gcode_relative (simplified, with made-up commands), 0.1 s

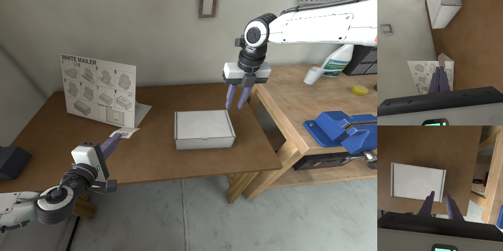R 580 -178 197, 10 0 -99, 4 -100 0, 36. L 474 259 134, 94 -9 -34, -34 3 -94, 0. Base. Head 0 49. Camera 148 -1 573, 66 0 -75, -1 -100 0

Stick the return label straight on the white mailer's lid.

T2 G91 G1 X7.3 Y-22.4 Z1.9 A0.2 B0.4 C0.5 S0.0
